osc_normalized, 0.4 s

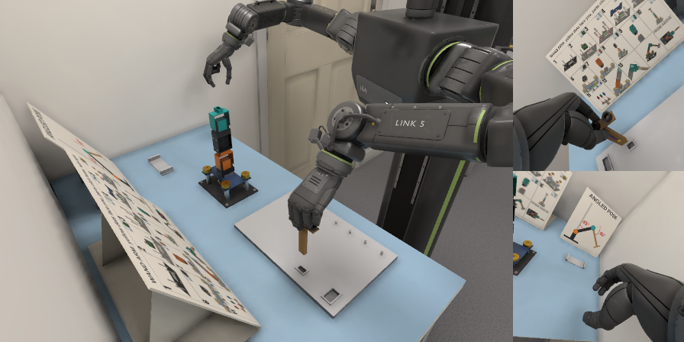R 473 -337 212, 0 0 -100, 100 0 0, 35, tips 13 15 105, 20 62 105, 6 63 106, -8 34 55, -18 33 50. L 442 267 131, 0 0 -100, -93 -38 -1, 0, tips 13 -32 104, 13 -47 105, 5 -37 54, -8 -34 48, -18 -34 44. Base. Camera 634 656 557, -21 -79 -57, -96 29 -4

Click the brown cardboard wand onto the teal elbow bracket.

[0.000, 0.000, 0.000, 0.000, 0.000, 0.000, 0.13, 0.000, 0.000, 0.000, 0.000, 0.000, 0.000, 0.000, 0.000, 0.000, 0.000, 0.000, 0.000, 0.000, 0.000, 0.000, 0.095, -0.383, 0.420, 0.000, 0.000, 0.000, 0.99, 0.000, 0.000, 0.000, 0.000, 0.000, 0.000, 0.000, 0.000, 0.000, -0.006, -0.006, -0.004, -0.002, -0.006, -0.006, 0.000, 0.000, 0.000]
